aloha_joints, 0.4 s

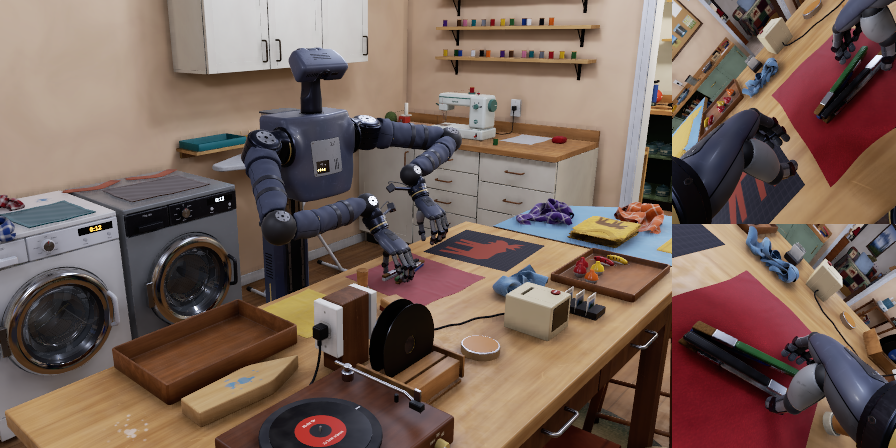R joints 58 29 -86 118 23 -87 82, 457 -33 22, 0 0 -100, 99 10 0, 70, tips 15 5 125, 21 89 126, 4 90 125, -12 90 122, -28 92 108. L joints 74 65 -103 142 24 -69 81, 397 187 61, 4 0 -100, -98 18 -4, 32, tips 15 -23 124, 20 -70 126, 4 -70 125, -13 -71 122, -28 -73 109. Torso joints 728. Base. Camera 1618 -1371 734, -70 65 -30, 69 73 -2
[1.288, 1.133, -1.795, 2.473, 0.425, -1.203, 1.419, 0.33, 0.015, -0.023, 0.124, 0.020, -0.070, 0.126, 0.004, -0.070, 0.125, -0.013, -0.071, 0.122, -0.028, -0.073, 0.109, 1.015, 0.508, -1.499, 2.065, 0.410, -1.521, 1.425, 0.73, 0.015, 0.005, 0.125, 0.021, 0.089, 0.126, 0.004, 0.090, 0.125, -0.012, 0.090, 0.122, -0.028, 0.092, 0.108, 0.728, 0.000, 0.000, 0.000]

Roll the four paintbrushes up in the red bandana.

[1.275, 1.125, -1.798, 2.475, 0.405, -1.216, 1.437, 0.33, 0.015, -0.023, 0.124, 0.021, -0.070, 0.126, 0.004, -0.070, 0.125, -0.013, -0.071, 0.122, -0.028, -0.073, 0.109, 1.011, 0.507, -1.503, 2.060, 0.404, -1.516, 1.427, 0.73, 0.015, 0.004, 0.124, 0.021, 0.089, 0.125, 0.004, 0.090, 0.125, -0.012, 0.090, 0.122, -0.027, 0.091, 0.108, 0.728, 0.000, 0.000, 0.000]
